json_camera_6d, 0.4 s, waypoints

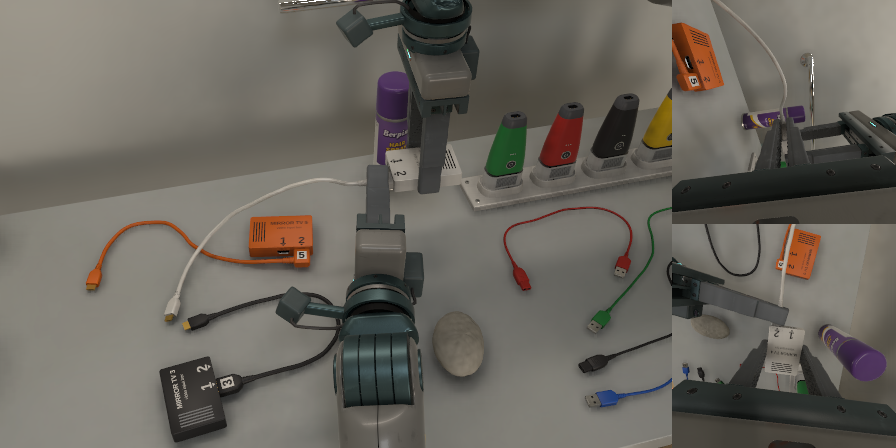R 102 -70 822, 2 70 72, -13 -71 69, 54. L 48 -49 810, 4 -71 70, 0 -70 -71, 9. Camera 662, 0 -70 -72
{"right": {"position": [0.102, -0.070, 0.822], "rotation": [-0.992, 0.108, -0.071, -0.127, -0.708, 0.694], "gripper": 0.054}, "left": {"position": [0.048, -0.049, 0.810], "rotation": [-0.999, -0.025, 0.025, -0.001, -0.702, -0.713], "gripper": 0.009}}

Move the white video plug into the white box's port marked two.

{"right": {"position": [0.095, -0.069, 0.820], "rotation": [-0.993, 0.085, -0.081, -0.117, -0.711, 0.693], "gripper": 0.044}, "left": {"position": [0.040, -0.050, 0.808], "rotation": [-0.998, -0.043, 0.042, 0.000, -0.698, -0.716], "gripper": 0.000}}
